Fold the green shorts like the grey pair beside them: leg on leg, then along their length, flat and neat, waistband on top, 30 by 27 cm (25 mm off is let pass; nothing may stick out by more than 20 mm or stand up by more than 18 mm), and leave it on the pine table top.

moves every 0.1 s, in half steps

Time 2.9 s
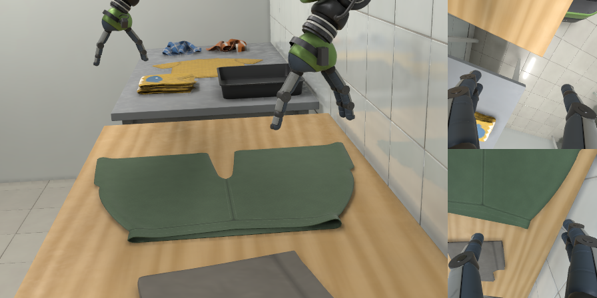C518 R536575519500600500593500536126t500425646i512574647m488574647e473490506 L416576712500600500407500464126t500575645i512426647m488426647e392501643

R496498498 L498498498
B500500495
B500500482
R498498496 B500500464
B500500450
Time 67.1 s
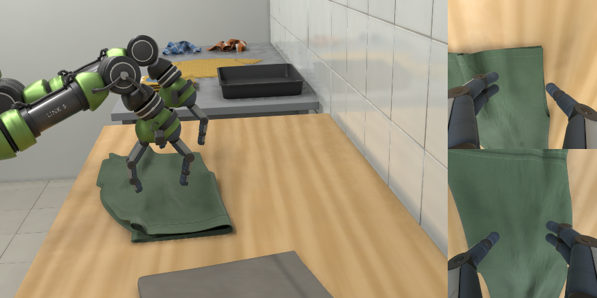C518 R461611537497600499403496477077t500453645i512546647m488546647e370576496 L469610603502600500600498493078t500548645i512454647m488454647e366579592

L547518524501498496500
L539522520501496496500
L529528515
L524530513501498496500
L516530509
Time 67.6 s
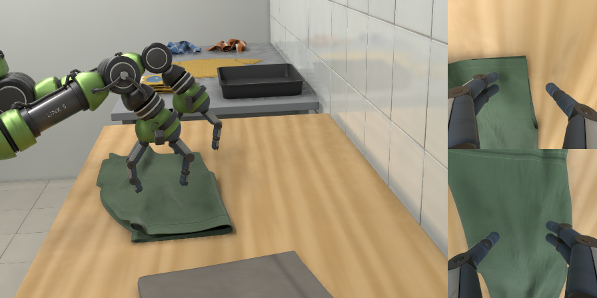C518 R461611537497600499403496477077t500453645i512546647m488546647e370576496 L476615607504600500600496494078t500548645i512454647m488454647e372575593

L510526505501498497500
L505518502
hold
hold
hold
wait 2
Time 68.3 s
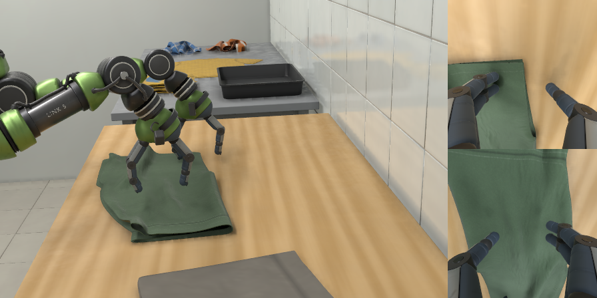C518 R461611537497600499403496477077t500453645i512546647m488546647e370576496 L477619607505600501600495495078t500548645i512454647m488454647e372575594

L497500499
hold
hold
L497500499
hold
hold
L499500498
hold
hold
hold
L497500499
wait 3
L500502500
L502502499
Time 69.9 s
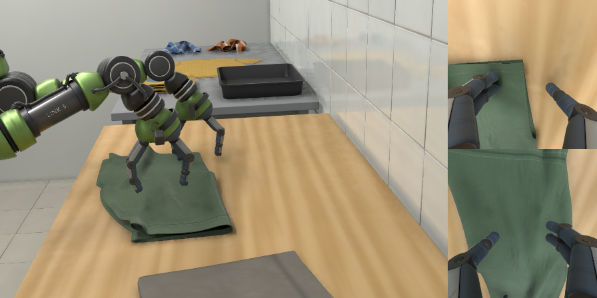C518 R461611537497600499403496477077t500453645i512546647m488546647e370576496 L477619607505600501600495495078t500548645i512453647m488453647e372575594

L506500500
L511500500
R500498500 L515500499
L515500501
L517500500
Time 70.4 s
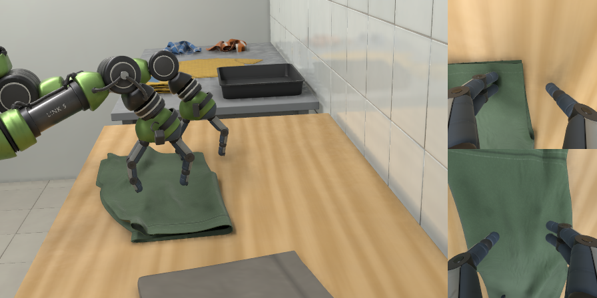C518 R461611538497600499403496477077t500453645i512546647m488546647e370576497 L480619608505600501600495495079t500548645i512452647m488452647e374574594

L517500500
L517500500i500501500
L517500500
L517500500m500502500
L517500500
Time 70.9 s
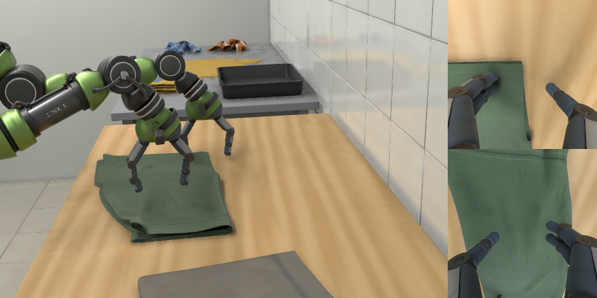C518 R461611538497600499403497477077t500453645i512546647m488546647e370576497 L484619608504600501600496495079t500548645i512452647m488452647e378571594

L517500500i500502500
L515500501m500503500
L515500499
L513500500i500502500
L508500499i500502500m500503500
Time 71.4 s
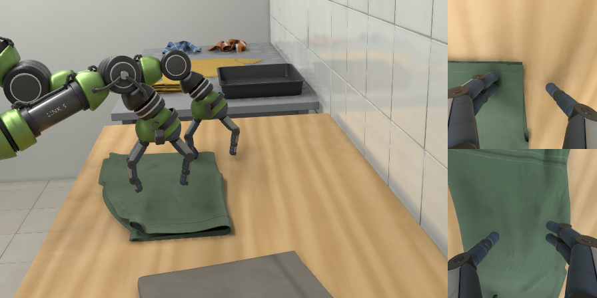C518 R461611538497600499403497477077t500453645i512546647m488546647e370576497 L487620608504600501600496495079t500548645i512453646m488452646e381569595

hold
Li500502500m500504500
L500500500
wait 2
R502496493500502500500 L500490500499502498500
R504492488502504499500 L497482499500502500500i500502501
R509488484501508497500 L497472499500504500500m500503501
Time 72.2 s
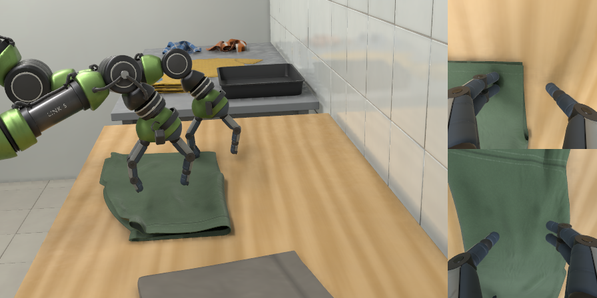C518 R462610537497600500402497479077t500453645i512546647m488546647e371576496 L487618608505600500600495494076t500548645i512454647m488455646e382568595

R510484480501510497500 L497468497499506503500i500500501m500500501
R511484477499510498500 L494464496499508503500i500499500m500498500
R514482474499512498500 L493464492499512504500
R516484473501512497500 L488464483501520504500
R519484470501514497500 L481462471501530502500
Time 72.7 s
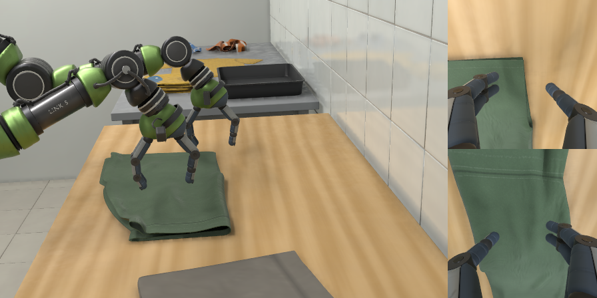C518 R465608532498600500401498486077t500453645i512546647m488546647e372575495 L486612607502600500599498486077t500548645i512454647m488454647e382568595

R520484467501514497500 L471464455501536502500i500499500
R522484467501516497500 L465466442499540503500
R522486465499516498500 L462470433499540503500
R523488464499518498500 L459476432499542503500
R523490462499520498500 L460482434501542502500
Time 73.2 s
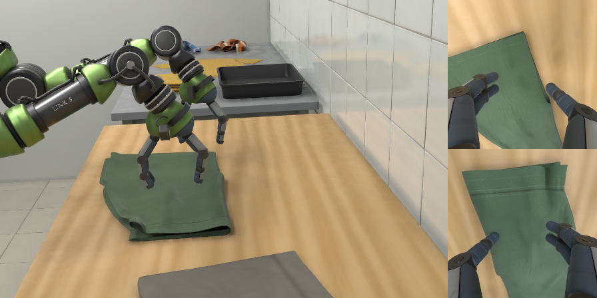C518 R470605525499600500400499498077t500453645i512546647m488546647e375574494 L479606595501600500591499459078t500548645i512453647m488454647e379570592

R525492464499522498500 L461486437501540502500
R525492464499524498500 L462490439500538500500
R527492463499524498500 L462490441500536500500
R525494464500524500500 L464492445498534501500
R523496464500522500500 L464494447498534501500
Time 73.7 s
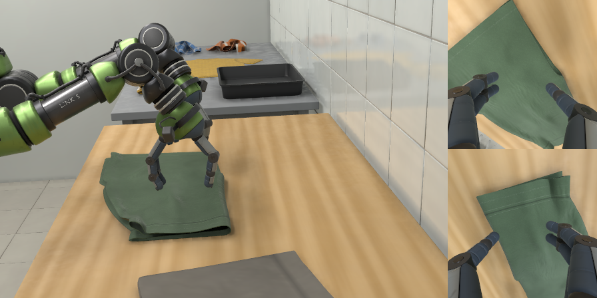C518 R475604518500600500401500514077t500453645i512546647m488546647e378572493 L472604583501600500578499437078t500548645i512453647m488454647e375573589

R524494466500520500500 L468494450498532501500
R523496469500518500500 L469496454500528500500
R520496472500516500500 L471496459500526500500
R517498475500514500500 L475498464500522500500
L483496476
